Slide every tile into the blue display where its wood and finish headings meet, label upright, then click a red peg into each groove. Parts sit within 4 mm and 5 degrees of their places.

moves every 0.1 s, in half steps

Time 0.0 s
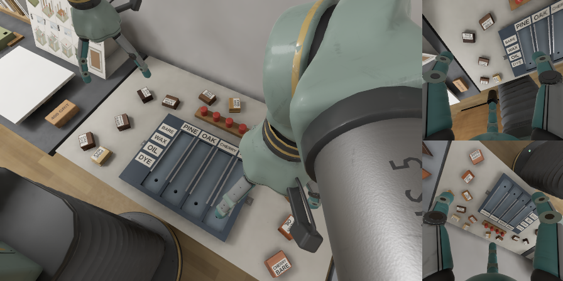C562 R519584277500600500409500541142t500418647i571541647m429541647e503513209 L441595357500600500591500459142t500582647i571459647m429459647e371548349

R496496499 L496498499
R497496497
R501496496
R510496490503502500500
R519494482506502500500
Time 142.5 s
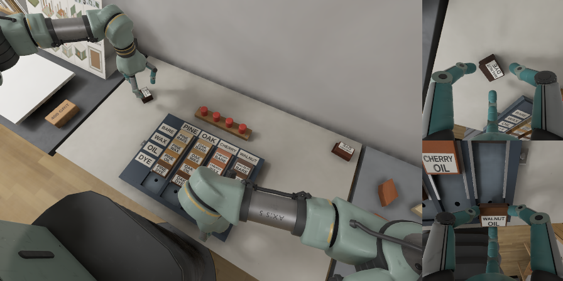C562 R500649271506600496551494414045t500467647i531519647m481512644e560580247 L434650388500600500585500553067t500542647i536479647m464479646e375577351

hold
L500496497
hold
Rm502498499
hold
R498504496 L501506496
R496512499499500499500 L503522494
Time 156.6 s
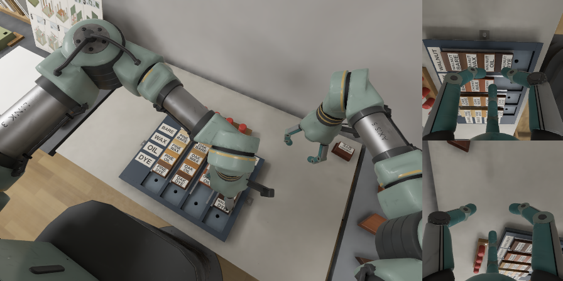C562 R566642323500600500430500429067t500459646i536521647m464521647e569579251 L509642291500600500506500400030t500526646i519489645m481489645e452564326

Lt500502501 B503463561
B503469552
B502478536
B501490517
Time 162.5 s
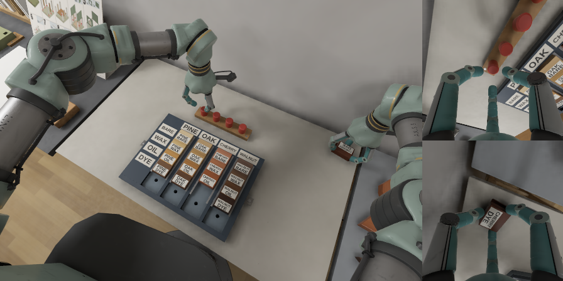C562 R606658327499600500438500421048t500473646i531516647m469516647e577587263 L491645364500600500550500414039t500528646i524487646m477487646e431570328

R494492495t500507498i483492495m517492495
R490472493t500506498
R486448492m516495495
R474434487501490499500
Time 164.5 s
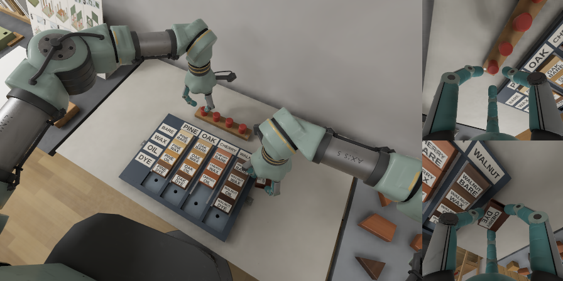C562 R531645298504600498599496484046t500474645i531515646m470514646e583571256 L491645364500600500550500414039t500528646i524487646m477487646e431570328

R355496444493384502500
R357498445493384502500
R357498445493386502500
R361500446492392503500
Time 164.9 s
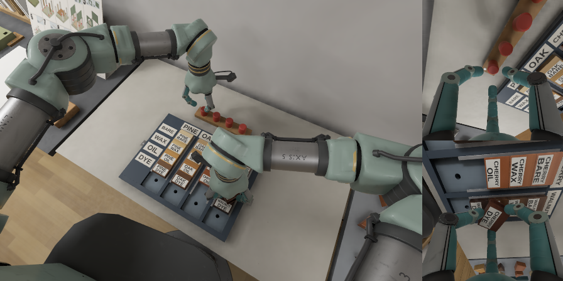C562 R506645288505600498585497553046t500474645i531515646m470515646e568569272 L491645364500600500550500414039t500528646i524487646m477487646e431570328

R370504449492402503500i483496495
R394512458493430502500
R423520469497460500500
R457518482
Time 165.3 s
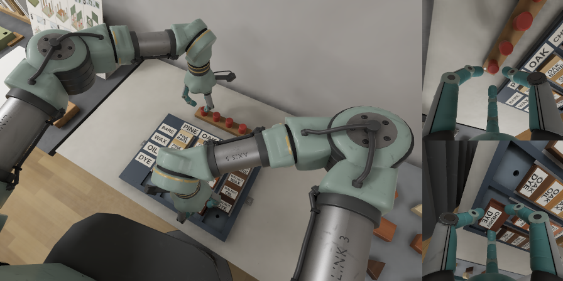C562 R488647282506600496552500585046t500475645i531515646m470515646e550569284 L490645364500600500550500414039t500528646i524487646m477487646e431570328

R483512489
hold
hold
hold
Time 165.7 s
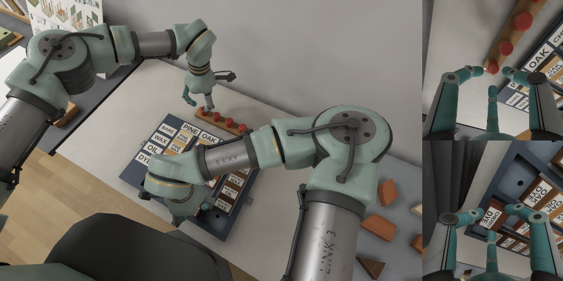C562 R484649280506600497549500587046t500475645i531515646m470515646e547571285 L491645364500600500550500414039t500528646i524487646m477487646e431570328

hold
R499498499
hold
R500502500501498501500 L500506497
R501508501504496501500i482496495 L503520494500498500500
R503514503 L504532493
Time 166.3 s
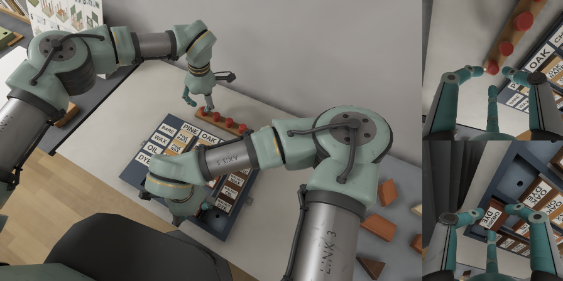C562 R484650280506600497549500587046t500475645i531515646m470515646e548571285 L491646364500600500551500414039t500528646i524487646m477487646e431571328

R501516501 L503534494
R499514501 L500528497
R496508502 L497518497
R493502502 L497508497
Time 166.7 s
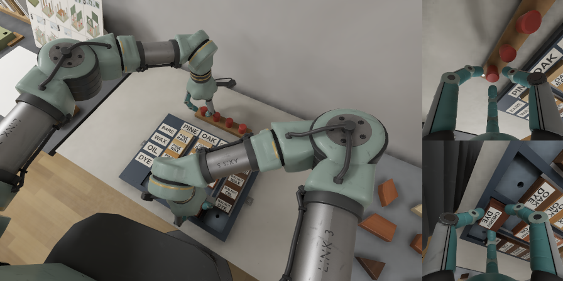C562 R484653281506600498548499588046t500475645i530515646m470515646e547573285 L491652363500600500551500414039t500528646i524487646m477487646e432574328

R492500503503500500500m518496495
R493500502504500504500
R494504500506500508500i483495495
R496506499506500511500m519496494
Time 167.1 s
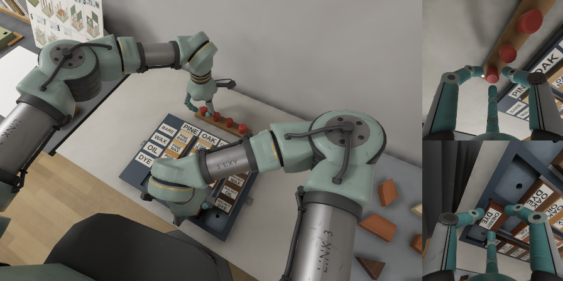C562 R484653281504600500548498588046t500475645i529515646m468515647e548574285 L491652363500600500551500414039t500528646i524487646m477487646e432575328

R499506499i485495495
R497506500503498506500
hold
hold
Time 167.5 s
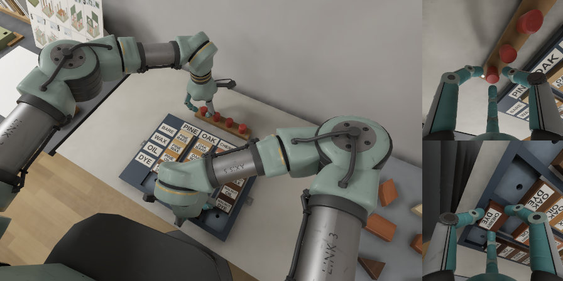C562 R484654281500600502548498588046t500475645i529515646m468515647e550575284 L491652363500600500551500414039t500528646i524487646m477487646e432575328

R496498499501500501500m520496494
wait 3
Rt500502499i492498498m510498498 Lt500495500i496502500m504502500
R496496502t500501500i499500500m501500500
Rt500498500i501501500m499501500 Lt500495500
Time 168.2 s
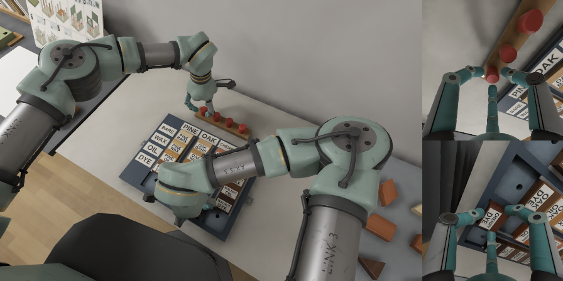C562 R484654281500600502548498588047t500475645i529516646m467515647e550575284 L491652363500600500551500414034t500525646i522488646m479488646e432575328

Rt500497500i502501500m498501500 Lt500495500i496502500m504502500
Rt500496500i504502500m498502500 Lt500495500i496502500m503502500
R500496500500502500500t500489501i507504500m496505500 Lt500495500i496502500m503502500
R504496504497510500500t500488501i505504500m496506499 Lt500495500i496502500m504502500
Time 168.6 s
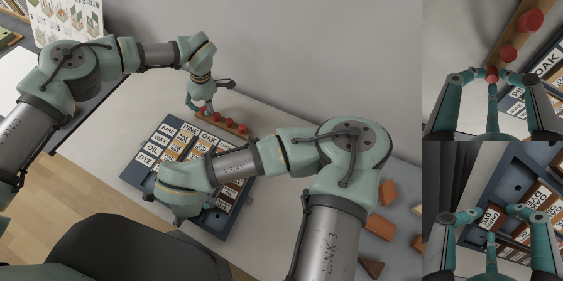C562 R484654282500600502548498588054t500471645i531517647m464517647e550575284 L491652363500600500551500414025t500520647i519489646m482490646e432575328

R509496508494520500500t500490501m496506499 Lt500501500i500499500m504502500
R515498517m500502500 Lt500499500i499501500m501500500
R518498525t500497500i501501500m503499500 Lt500489495i487508493m511507494
R524498539500498500500 Lt500481491i477513487m520512488
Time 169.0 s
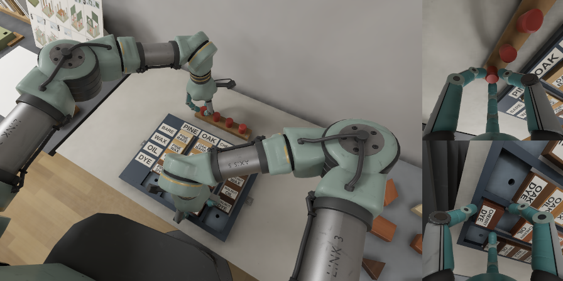C562 R485654284500600500556501583068t500460646i535520646m461522646e553576283 L491652363500600500551500414024t500519647i518489647m484490647e432575328

R528496546500494500500t500499500 Lt500481490i477513486m521512486
R530498547500490500500
R525498540500488500500 Li479513487
R519498529 Lm520512487
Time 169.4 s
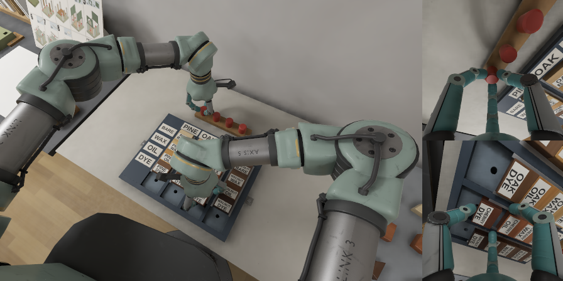C562 R491654293500600499551501586067t500458646i536521646m463521646e556574281 L491652363500600500551500414020t500517646i516490646m485491646e432575328

R510496518503494500500
hold
hold
R500498497500500500500
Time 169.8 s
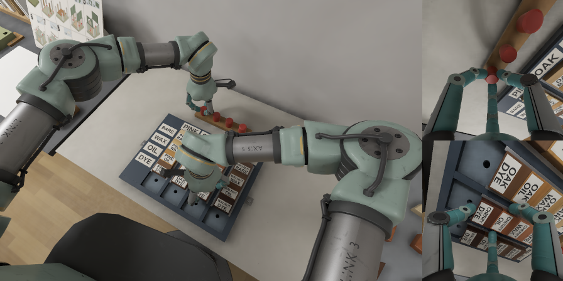C562 R492654295500600500549500587067t500458646i536521646m463521646e557573280 L491652363500600500551500414020t500517646i517490646m485491646e432575328

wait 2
Rt500501501
R499498499
R500498500
R501500501
hold
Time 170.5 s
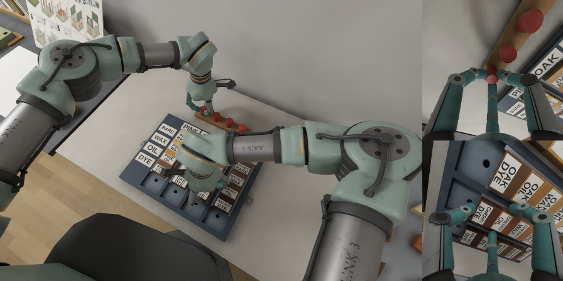C562 R493654295499600500549500587068t500458647i536521646m463521646e557573280 L491652363500600500551500414020t500517646i517490646m485491646e432575328

hold
Rt500502499
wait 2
R506474500t500501499i495497500m505497500 L498484496
R514452502500506500500t500501500i490494500m510494500 L498470496
R543432510500534500500t500501500i490494500m510494500 L494452492501494501500
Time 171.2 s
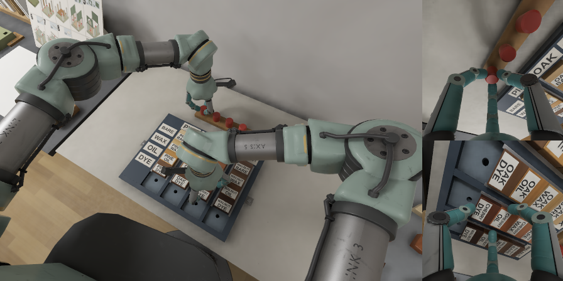C562 R494651296499600500550500587062t500458646i532518646m467519647e558570279 L491650363500600500551500414020t500517646i517490646m485491646e432574328

R574434515500568500500t500503500i498499500m502499500e562472451 L488442481501486501500
R607450523500594500500t500514498i489494496m511494496e581490434 L477446460500476500500
R627474528500606500500t500507500i497499500m504498500e587510425 L467456439500468500500
R633490531500610500500t500508500i499500500m501499500 L454474421500460500500
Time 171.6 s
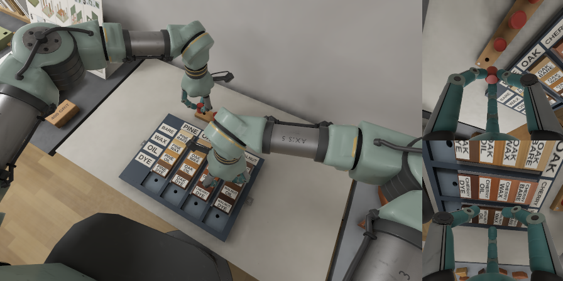C562 R510642300499600500585501553041t500467646i522513645m477513645e571567269 L488642358500600500561500421020t500517646i517490646m485491646e425566329

R628498530499604499500t500508498i489494497m511494497 L448486413500458500500t500482490i477515485m521514486
R608498525500578497500t500502500i501500501m499501501 L442496404500454500500t500479489i475516483m523515484e424500508
R583498520500550497500t500503499i496497499m504498499 L437498397497452500500t500477487i472518480m526517481e427504505
R547498511501524499500t500511497i490494495m511494495 L433498390497448500500t500478487i473517481m525516482e428510504
